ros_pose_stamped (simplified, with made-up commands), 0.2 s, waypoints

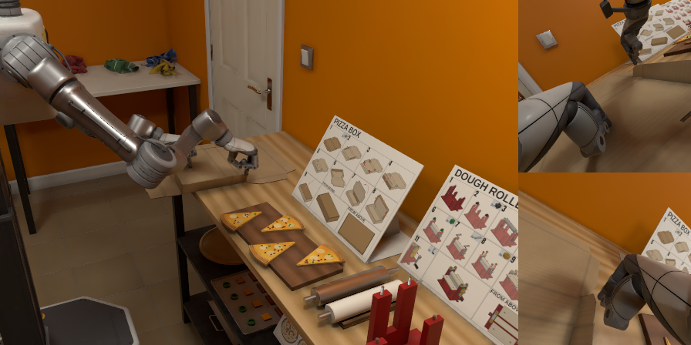R 686 -188 54, 8 1 -100, 96 -27 8, 0, tips 23 48 87, 19 50 134, 6 47 80, -11 43 71. L 549 31 15, 30 -26 -92, -91 22 -36, 0, tips 23 -48 86, 19 -51 134, 7 -47 80, -11 -43 71. Base. Camera 83 -1601 810, 38 81 -44, 91 -42 0
right_pose: {position: {x: 0.6856, y: -0.1879, z: 0.0543}, orientation: {x: 0.798, y: 0.602, z: 0.034, w: 0.022}}
right_gripper: {position: 0.0000}
right_thumb: {thumb_x: 0.0225, thumb_y: 0.0477, thumb_z: 0.0866}
right_index: {index_x: 0.0190, index_y: 0.0503, index_z: 0.1341}
right_middle: {middle_x: 0.0064, middle_y: 0.0471, middle_z: 0.0801}
right_ring: {ring_x: -0.0107, ring_y: 0.0433, ring_z: 0.0715}
left_pose: {position: {x: 0.5491, y: 0.0315, z: 0.0146}, orientation: {x: -0.591, y: 0.781, z: -0.197, w: 0.040}}
left_gripper: {position: 0.0000}
left_thumb: {thumb_x: 0.0226, thumb_y: -0.0481, thumb_z: 0.0865}
left_index: {index_x: 0.0187, index_y: -0.0509, index_z: 0.1343}
left_middle: {middle_x: 0.0066, middle_y: -0.0473, middle_z: 0.0802}
left_ring: {ring_x: -0.0107, ring_y: -0.0435, ring_z: 0.0714}
base: {forward: 0.0000, left: 0.0000, turn_left: 0.000}

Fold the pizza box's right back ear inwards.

right_pose: {position: {x: 0.6863, y: -0.1729, z: 0.0406}, orientation: {x: 0.790, y: 0.611, z: 0.041, w: 0.018}}
right_thumb: {thumb_x: 0.0223, thumb_y: 0.0480, thumb_z: 0.0868}
right_index: {index_x: 0.0184, index_y: 0.0521, index_z: 0.1350}
right_middle: {middle_x: 0.0071, middle_y: 0.0468, middle_z: 0.0804}
right_ring: {ring_x: -0.0107, ring_y: 0.0433, ring_z: 0.0714}
left_pose: {position: {x: 0.5484, y: 0.0315, z: 0.0074}, orientation: {x: -0.592, y: 0.781, z: -0.193, w: 0.038}}
left_thumb: {thumb_x: 0.0226, thumb_y: -0.0481, thumb_z: 0.0873}
left_index: {index_x: 0.0176, index_y: -0.0512, index_z: 0.1343}
left_middle: {middle_x: 0.0066, middle_y: -0.0473, middle_z: 0.0801}
left_ring: {ring_x: -0.0108, ring_y: -0.0435, ring_z: 0.0713}
